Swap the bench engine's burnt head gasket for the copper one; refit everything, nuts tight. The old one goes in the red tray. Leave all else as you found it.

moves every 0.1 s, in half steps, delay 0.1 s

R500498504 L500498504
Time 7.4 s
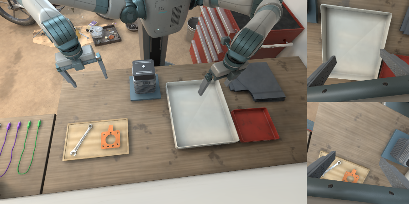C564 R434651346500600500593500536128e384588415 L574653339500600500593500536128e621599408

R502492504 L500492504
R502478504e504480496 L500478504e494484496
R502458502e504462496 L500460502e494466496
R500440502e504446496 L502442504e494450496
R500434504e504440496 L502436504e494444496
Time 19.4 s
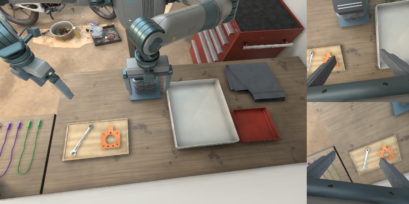C564 R410635324500600500591500459128e361578393 L499638326500600500599500512128e562583382

hold
L500498500498502500500
L496500498496502502500
L492500495492504505500
L487500489490508505500
L483500485486510507500
L477498482483514507500
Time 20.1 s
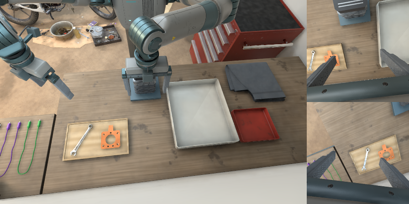C564 R410635324500600500591500459128e361578393 L498638325498600497599502510128e563584382

L468498478479516510500
L462494475475518512500
L456492473473522514500
L452486472469524514500e512504501
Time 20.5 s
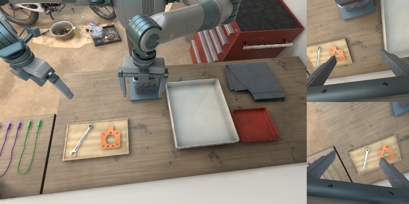C564 R410635324500600500591500459128e361578393 L493638321493599487600507501128e564584382

L444482472465528517500e514504501
L438474473461532517500e516502503
L430466475457538519500e520506502
L426456478455542519500e520508502
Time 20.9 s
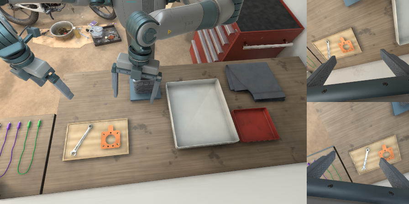C564 R410635324500600500591500459128e361578393 L484636316482594471598514484128e567584382

L424448482451546518500e524508504
L425438488445550516500e526508504
L427426493439556515500e533508506
L434414499431560509500e541506509
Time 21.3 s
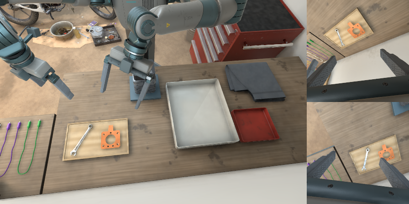C564 R410635324500600500591500459128e361579393 L473630312466584456591516461128e570585383

L448406502422564502500e547504512
L466404505417566494500e551502516
L486408501415562484500e552500518
L506414498412556479500e554500520
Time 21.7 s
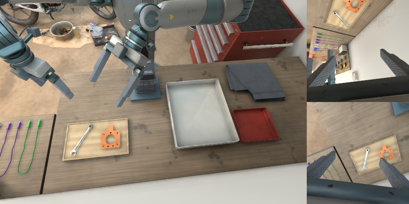C564 R410635324500600500591500459128e361579393 L462614311444559442568492427128e577584385

L520422494412550473500e554498522
L532428494409544467500
L539432491409540463500
L546434493405538459500
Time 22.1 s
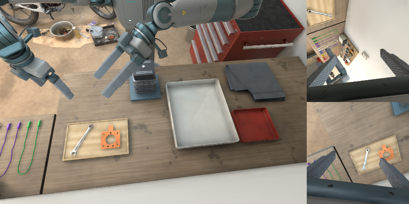C564 R410635324500600500591500459128e361578393 L464601310432537437540446426128e586583389

L550436494402534457500
L552436498396532454500e552508526
L551442506392532452500e552512526
L549448514388530448500e552516526
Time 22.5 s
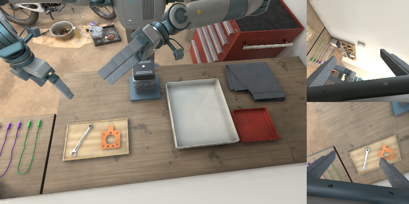C564 R410635324500600500591500459128e361579393 L471591309426519436510408461128e595583394

L550456522384530447500e550516526
L547468535379532443500e550522526
L546482547375534441500e550524526
L543498561371536440500e548524526
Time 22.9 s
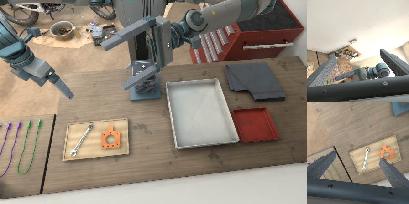C564 R410635324500600500591500459128e361579393 L478584310420504441483403517128e604585399

L542516575371538438500e548524528
L539536587379542439500e544522527
L537552595387544440500
L538566601395548442500
